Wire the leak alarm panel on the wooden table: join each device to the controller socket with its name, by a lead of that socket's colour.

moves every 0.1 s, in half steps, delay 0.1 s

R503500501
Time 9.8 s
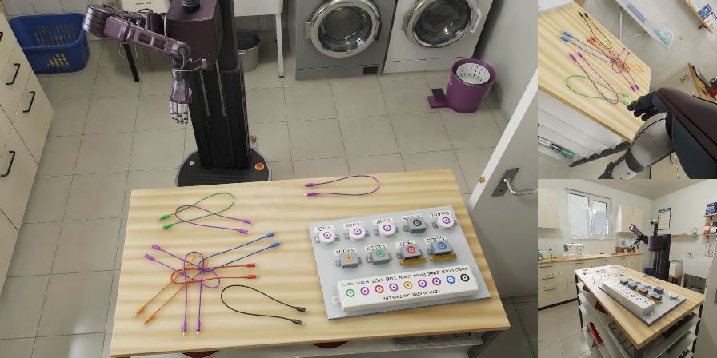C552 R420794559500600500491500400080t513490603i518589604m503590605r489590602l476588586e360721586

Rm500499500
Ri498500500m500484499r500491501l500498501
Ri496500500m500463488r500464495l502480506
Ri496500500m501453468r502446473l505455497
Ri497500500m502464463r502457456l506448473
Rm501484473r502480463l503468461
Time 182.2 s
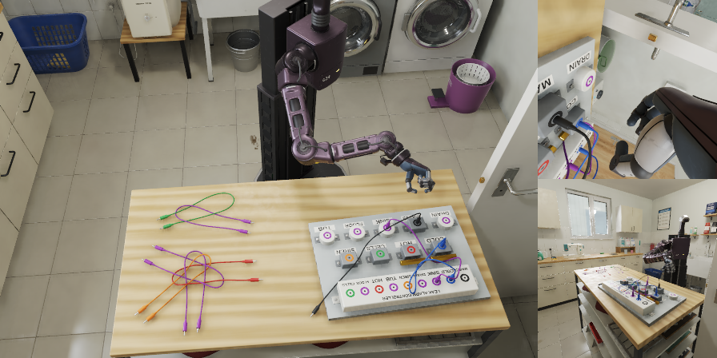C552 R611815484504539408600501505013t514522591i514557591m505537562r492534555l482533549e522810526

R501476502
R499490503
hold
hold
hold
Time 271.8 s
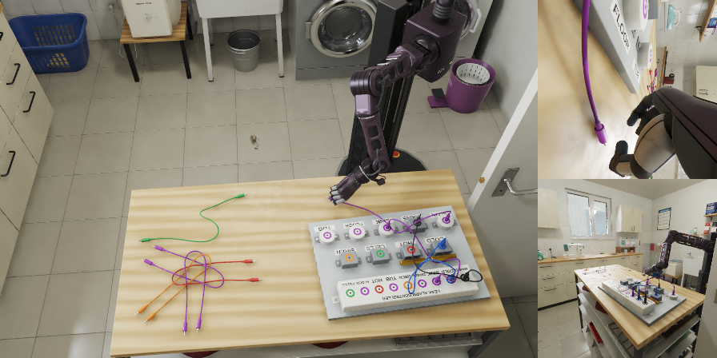C552 R544846505437571532455500411012t515522590i515557591m505536562r492534555l482533550e569759549

R497536502t500506498i501495498m500500498r500500498l500500499
R499532503t500499501i500499501m500500501r500500501l500500501
R501522502500500500500t500504500i500495499m500500499r500500499l500501499
Rt500497502i499503502m500500502r500500501l500500501
R501504502m500500501
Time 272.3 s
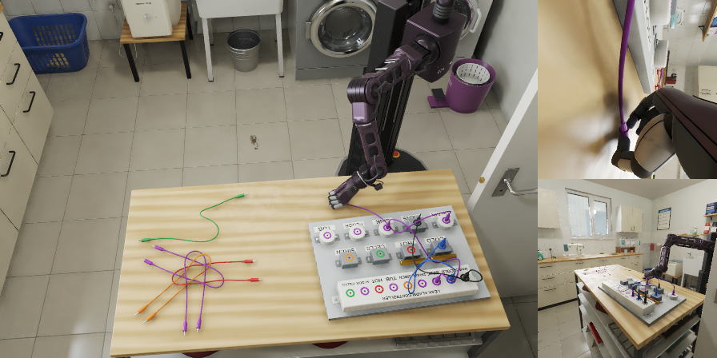C552 R544854505437571532455500411005t515526589i515552590m505537561r492534555l482533550e567766548

Rt500496501i499505501
R501502502i499504501
Rt500497501
Rt501497502
Rt501503501i500497501
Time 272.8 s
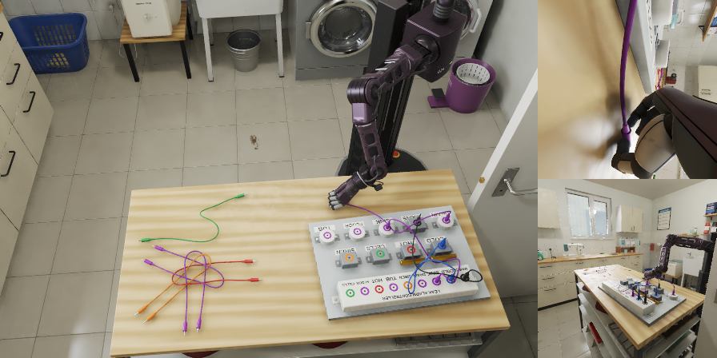C552 R544854505437571532455500411008t514524590i515555591m505537562r492534555l482533550e567766548

R506500501
R508500502t501504500i501495500
Ri501495500
Ri501495500
Rt500499500i500495500
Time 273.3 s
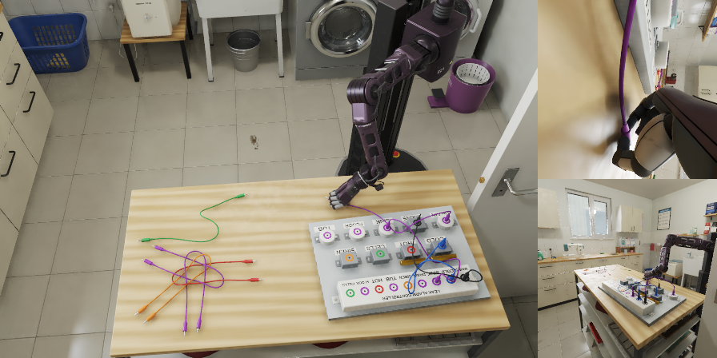C552 R544854505437571532455500411004t514527590i515551592m505536562r492534555l482533550e567766548

Rt500497500i500497500
Rt501502499i501497498l500500499
Rt501507496i502493495m500500497r500500498l500500498
Rt501512495i502489494m500500498l501500498
R502500503t501508497i501493496
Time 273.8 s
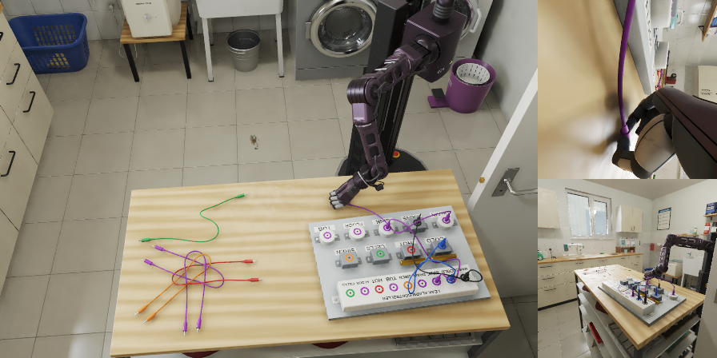C552 R544854505437571532455500411002t515527590i516548591m505536562r492534555l482533549e567766548

R502496503t500501499i500500499m500500501r500500501l500500501
R502492503t500495501i499507500m500500502
R501486502t500494501i499508501r500500502
R501476502t500494501i499508501l500500501
R501466502t500497500i500503500
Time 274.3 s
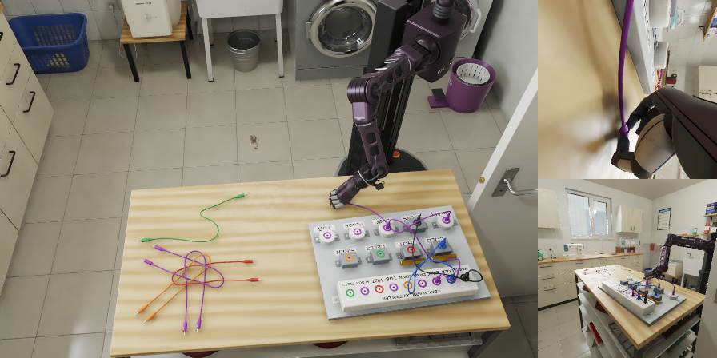C552 R545853505437571532455500411008t515524590i515554591m505536562r492534555l482533550e567765548

R503468501i500501500
R502474499
hold
hold
R501498502
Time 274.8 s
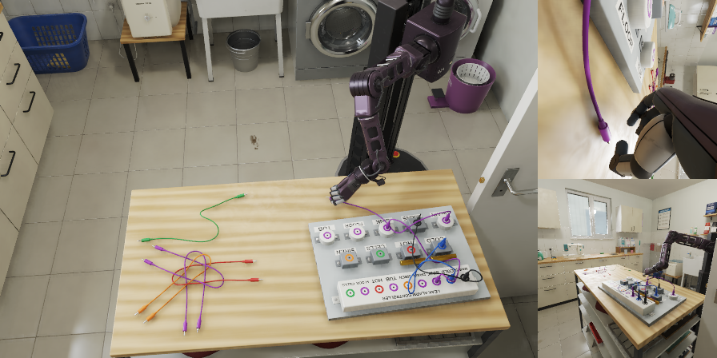C552 R545847505437571532455500411012t515522590i515557592m505536562r492534555l482533550e568759549

hold
hold
R502508503500498500500t500501500i500499500
R501520502500496500500t500505499i501495498m500500499r500500499l500500499
R501530502500496500500t500503499i500497499m500501500r499500500
R500532500500496500500t500507498i501494498m500500498r500500498l500500498
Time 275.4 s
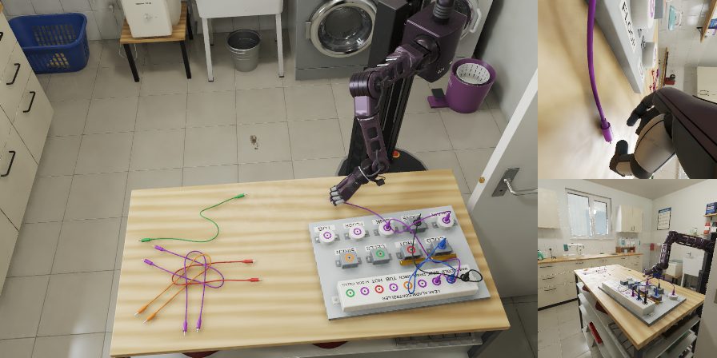C552 R545849505437571531456500410010t515523590i515556591m505536562r492534555l482533550e568761549

R503528501t499500500i500499500m500500501r500500501l501500500
R503520501t500498501i500502501r500500501
Rl500500501
R501502502i499502501l500500501
Ri499502501
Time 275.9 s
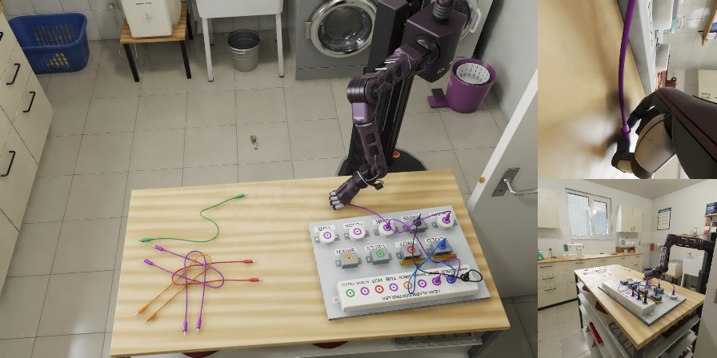C552 R544854505436571530458500409007t514525590i515553590m505537562r492534556l482533550e567766548

Ri499502501
Rt500498501
Rt501498502
Rt501503501i500497501
R504500502i500496501
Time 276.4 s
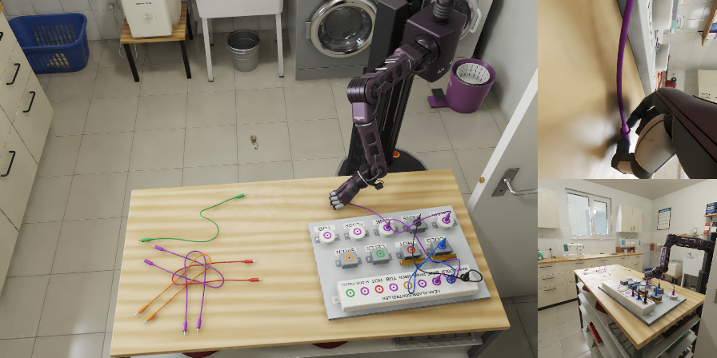C552 R545854505436571530458500409008t514524590i515554591m505537562r492534556l482533550e567766548

R507500503t501504500
Ri501495500
Rt500502500i501495500
Rt500502500i501494500
Rt500499499i500497498
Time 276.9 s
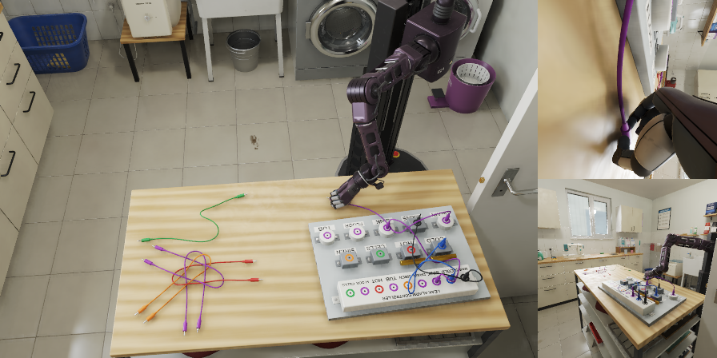C552 R545854505436571530458500409003t515528591i515551592m505537562r492534556l482533550e567766548

Rt501504497i501494496m500500498r500500498l500500498
Rt501509495i502490494m500500497
Rt501511495i502490495r500500497l501500498
Rt501511495i502489494m500500497l501500498
R506494501t502515493i503486492r500500498
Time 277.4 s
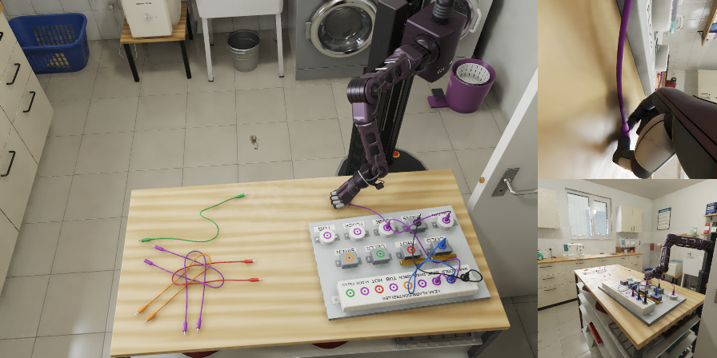C552 R545854505436571530458500409002t515528590i515549591m505537560r492534554l482533548e567766548

R510486501499500498500t502515492i503485491m500500497r500500498l500500498
R517468497499498494500t502516492i502484490r500500498l500500498
R522448494498498489500t502511494i502488493m500500497r500500498
R528430492497496483500t501507497i501492496r500500498l500501498e516426514
R531416493495496477500i501492495m500500498r500500498
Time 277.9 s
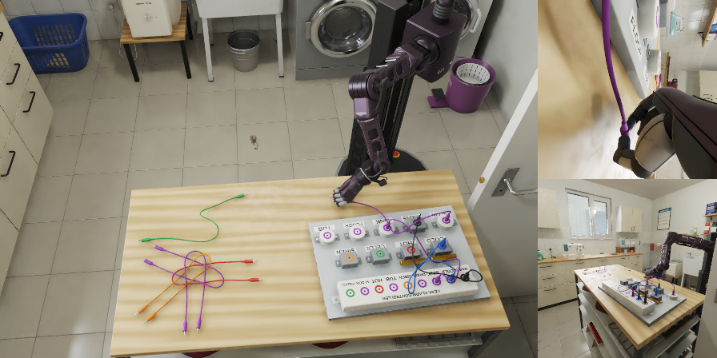C552 R548849504439574529459501409001t514529590i516548592m505537556r492534551l482533545e568760549

R533406492494494471500m500500498r500501498
R533402492493494466500m500501498l500501499
R530400491492494465500
R530400491491494463500
R530400491491494463500r500501499l500501499
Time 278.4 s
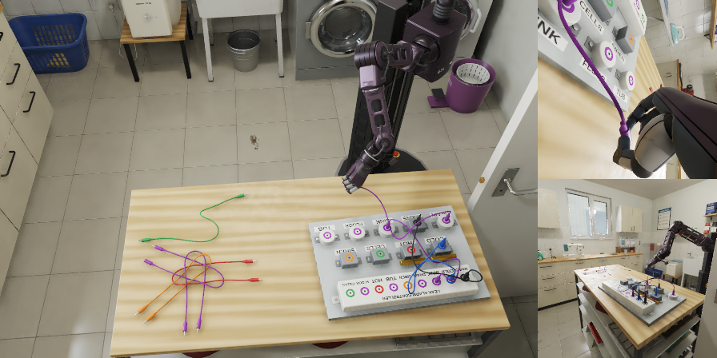C552 R556827502457588522464506407002t515528590i516548592m505538553r492534548l482534544e571738560

R530402491492494465500
R528412492495494468500t501509496i501491495
R525424494495494473500t501508496i501492495r499501499
R518442496495494477500
R514460496497496483500
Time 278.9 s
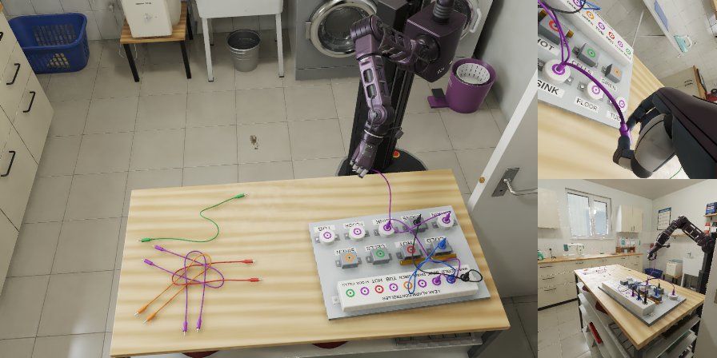C552 R563805499483597514471509405002t515528590i515548592m505538553r492535547l482535543e568729575

R509478499
hold
R504498502500500500500
R503500501
R503500501
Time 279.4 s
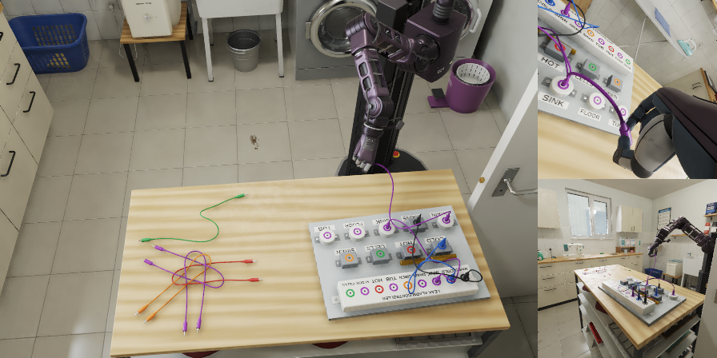C552 R565799499490599512473509404002t515528590i515548592m505538553r491536547l482535543e565729578

hold
hold
R503500501
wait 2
R503500501 B501499500
B505492500
B512479500
B520466500
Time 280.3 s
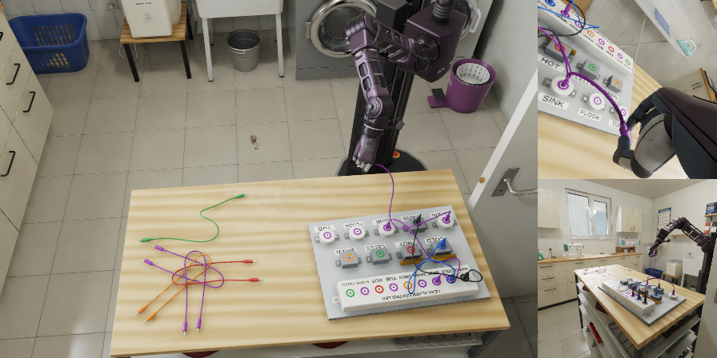C552 R565799498490599512473509404002t515528590i515548592m505538553r491536547l482535543e565730577

B526457500
B528454500
B527455500
B524461500
B517472500
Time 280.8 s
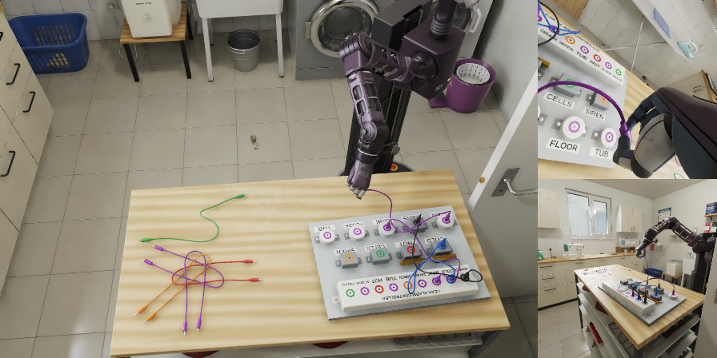C552 R557800472490599513473510404002t515528590i515548592m505538553r491536547l482535543e558730553

B509486500
hold
hold
hold
hold
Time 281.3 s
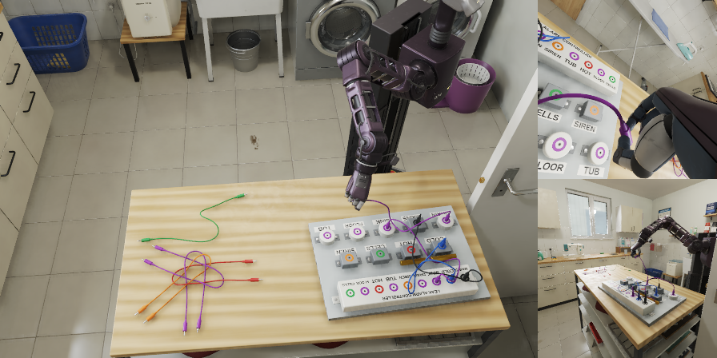C552 R556799465490599512473509404002t515528590i515548592m505538553r491536547l482535543e556729544

hold
hold
hold
R504498502
R510500494500500496500
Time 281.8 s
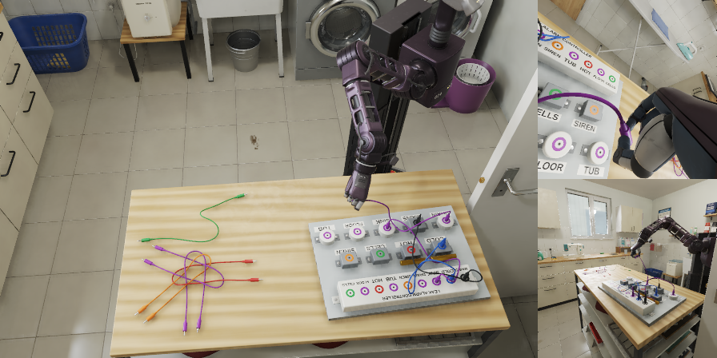C552 R555800464490599513473509404002t515528590i515548592m505538553r491536547l482535543e556730544

R517502482499498491500
R531504467497498483500
R543504452493496476500
R558508438493494469500
R567510429492494465500
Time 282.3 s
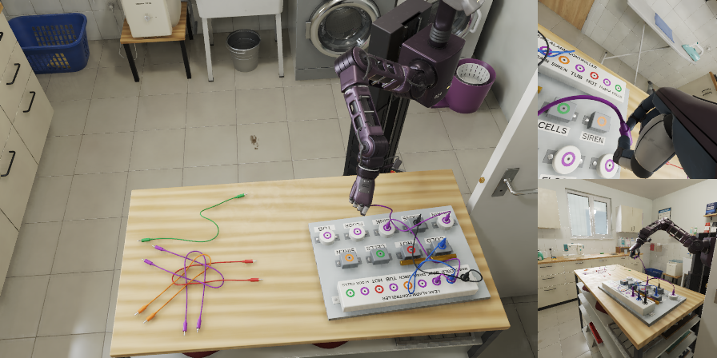C552 R561800458500599510476510404002t515528590i515548592m505538553r491536547l482535543e554734540

R571514424490494461500t502510495i502491494
R569516425490492461500t502511494i502489493
R571516424490492461500t502513493i502488492
R571514424490492461500t502514493i501486491
R572516423490492461500t503515492i499485489
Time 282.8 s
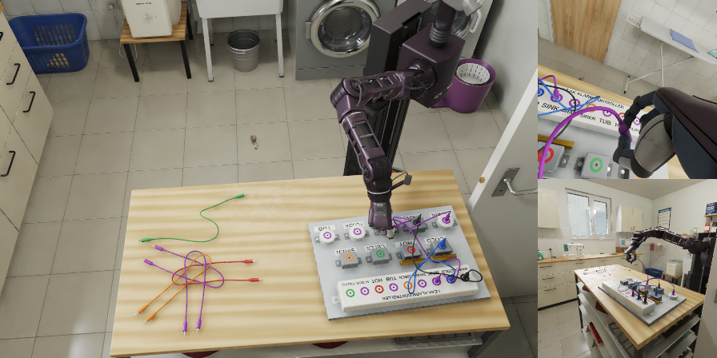C552 R578804440531595505485510402001t514529589i520548592m505538553r491536547l482535543e551753526

R572516423489492462500
R560526433489494462500i502484489
R549538442491496463500t504515492
R539550457493494466500
R533558473495494473500
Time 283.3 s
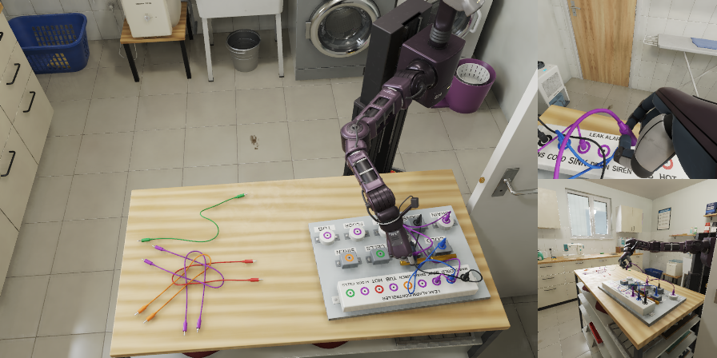C552 R594809422559580501494505400001t514529589i515548592m505538553r491536547l482535543e560784511

R518564487496496482500t503513493i503487491
R506564499495498489500t503514492i503486490
R501556502497500495500t503513494i503487492
R499544503t503512494i503488492
R502530503t502507498i502492496
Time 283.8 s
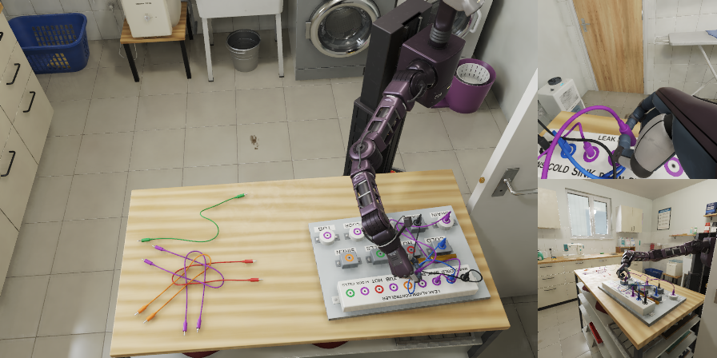C552 R598824417571570500498503400001t515529589i515548592m505538553r491536547l482535543e568797508

R502518503t501506498i501493496
R502508503
hold
R502500503
hold
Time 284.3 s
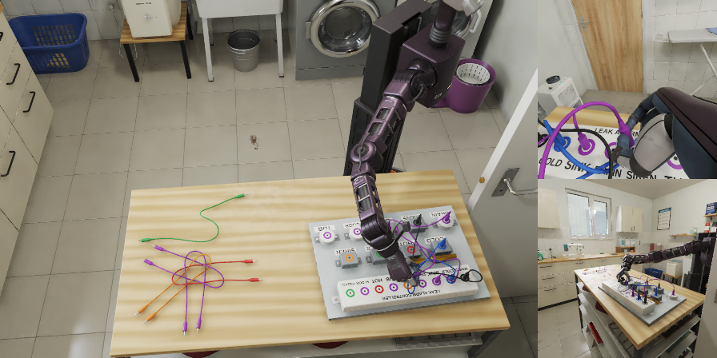C552 R598829417571570500498503400002t516528590i515548592m505538553r491536547l482535543e569800508

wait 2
R500498504
R499496506
hold
R500496504
hold
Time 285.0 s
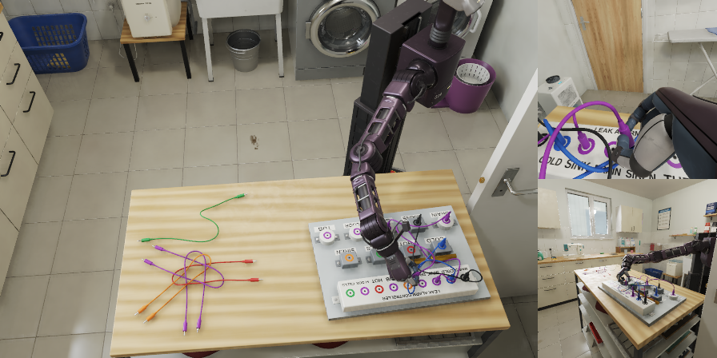C552 R598829418571570500498503400002t516528590i515548592m505538553r491536547l482535543e568800508

hold
R509502504498500497500
R518506503493500493500
R527512502490500487500
R533514501488500484500
R532516499488500484500
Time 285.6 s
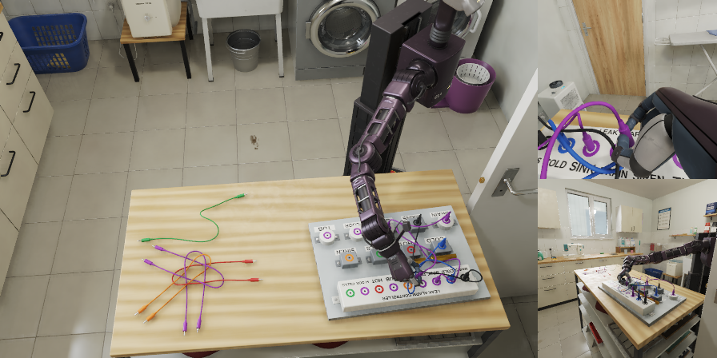C552 R601830418574567498498499400002t516528590i515548592m505538553r491536547l482535543e568802509

R528516499490500487500t499508496i502492495
R517514501493500493500
R508508502
R503504505
hold
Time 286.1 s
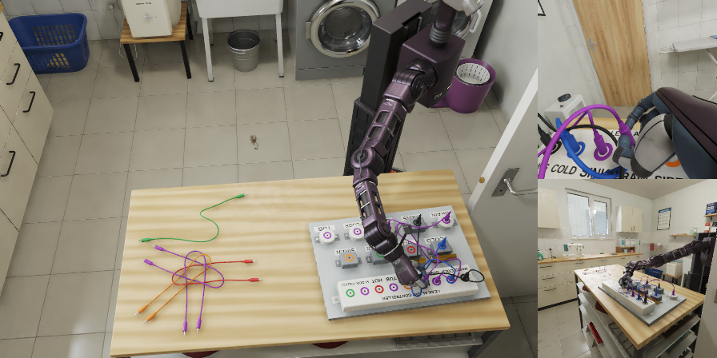C552 R606833417580560493498492400001t515529590i516548592m505538553r491536547l482535543e571808510

hold
R501498502
hold
hold
hold
